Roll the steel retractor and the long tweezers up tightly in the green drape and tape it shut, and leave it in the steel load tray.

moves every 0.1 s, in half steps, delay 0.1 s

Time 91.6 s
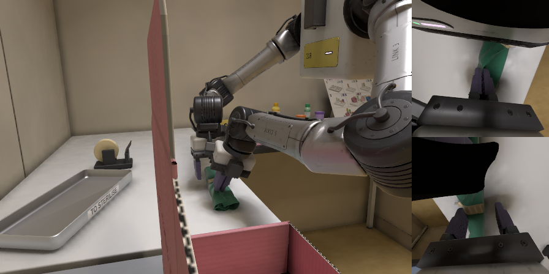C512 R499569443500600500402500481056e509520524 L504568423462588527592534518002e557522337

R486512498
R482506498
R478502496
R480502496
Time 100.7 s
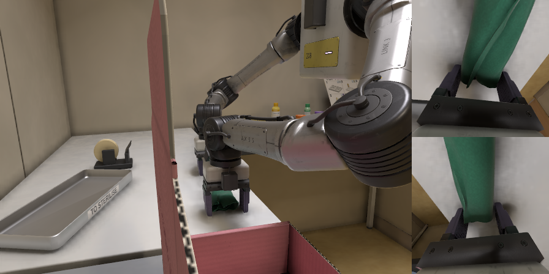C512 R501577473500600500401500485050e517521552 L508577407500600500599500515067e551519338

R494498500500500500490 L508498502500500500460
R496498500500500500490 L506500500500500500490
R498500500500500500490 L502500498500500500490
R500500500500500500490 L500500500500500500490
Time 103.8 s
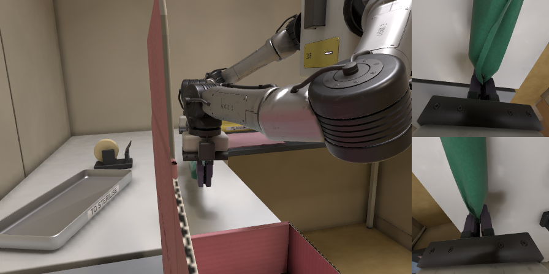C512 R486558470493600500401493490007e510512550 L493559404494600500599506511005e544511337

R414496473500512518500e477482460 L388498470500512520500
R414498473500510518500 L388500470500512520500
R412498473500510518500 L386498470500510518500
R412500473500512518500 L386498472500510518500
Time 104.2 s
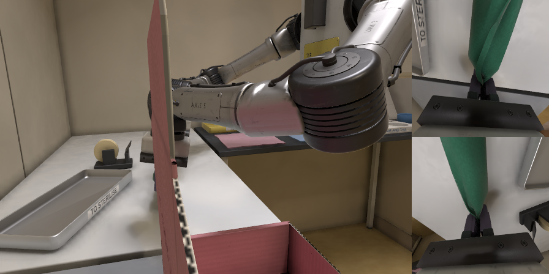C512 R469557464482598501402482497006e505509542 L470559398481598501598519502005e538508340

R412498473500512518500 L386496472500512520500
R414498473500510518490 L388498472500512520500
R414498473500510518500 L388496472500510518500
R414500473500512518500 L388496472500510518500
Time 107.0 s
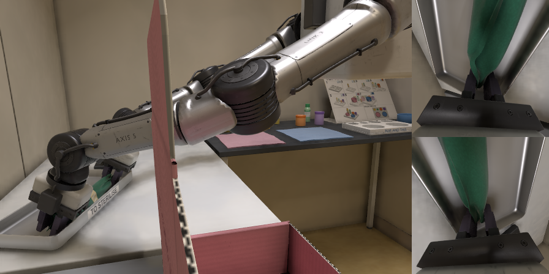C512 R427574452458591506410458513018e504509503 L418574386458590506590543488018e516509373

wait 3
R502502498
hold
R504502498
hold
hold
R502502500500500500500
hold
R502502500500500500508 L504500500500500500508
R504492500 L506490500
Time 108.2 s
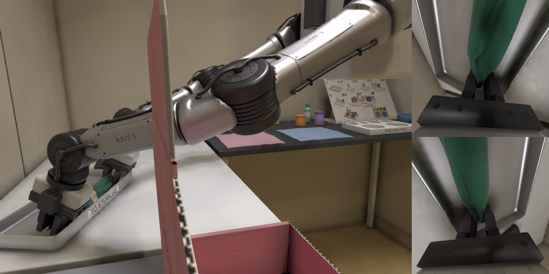C512 R427574452458591506410458513018e504509503 L418574386458591506590543488018e516509373

R508476498 L508476498
R510454498e486480532 L508454498e509482458
R512436498500500500540 L512436496500500500538
R520424498 L520422496
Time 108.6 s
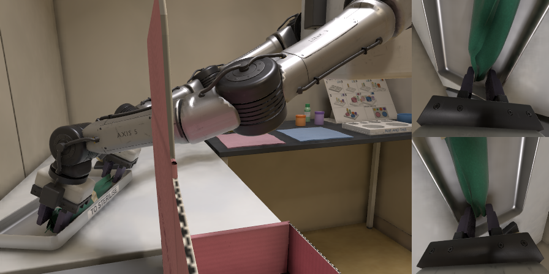C512 R429569452458591506410458513026e503507507 L420569386458591506590542488026e517508368

R532420496 L532420494
R540424495 L540424495
R540432495 L540432495
R532446494 L532444494
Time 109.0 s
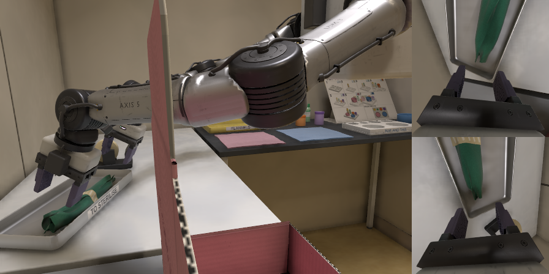C512 R435553451458591506410458513060e499503516 L426553385458590506590543488060e522503355

R522464496 L522460496
R512480498 L510480500
hold
L500500500
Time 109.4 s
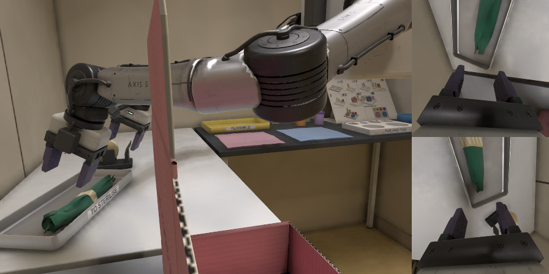C512 R440545450458591506410458513060e498500519 L431545385458591506590543487060e525500349

hold
hold
L500500500
hold
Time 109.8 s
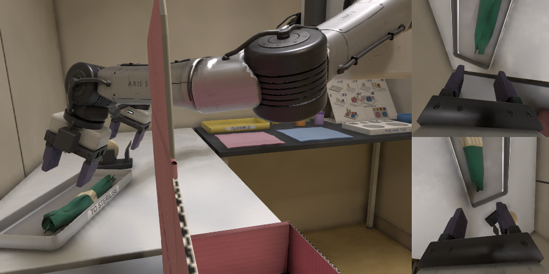C512 R440545450458591506410458513060e498500519 L431545384458591506590542488060e525500349

R498500500
hold
hold
hold
hold
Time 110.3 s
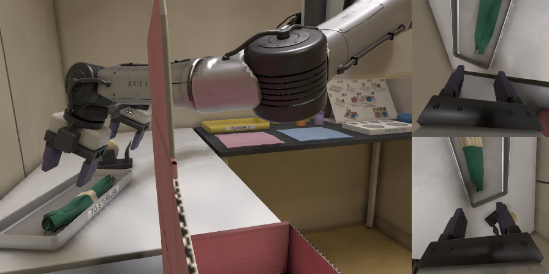C512 R440545450459591506410458513060e498500519 L431545385458591506590542488060e525500349

hold
hold
hold
hold
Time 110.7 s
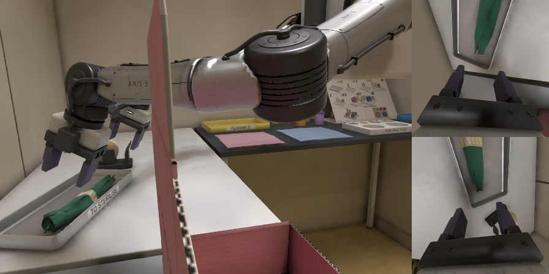C512 R440545450459591506410458513060e498500519 L431545385458591506590542488060e525500349

hold
hold
hold
hold
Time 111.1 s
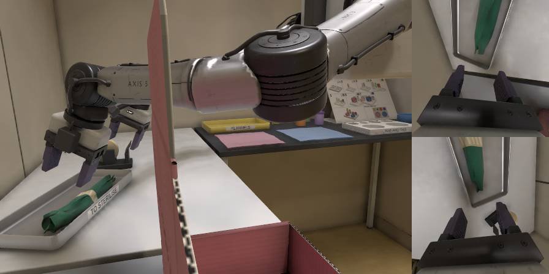C512 R440545450458591506410458513060e498500519 L431545385458591506590542488060e525500349

done
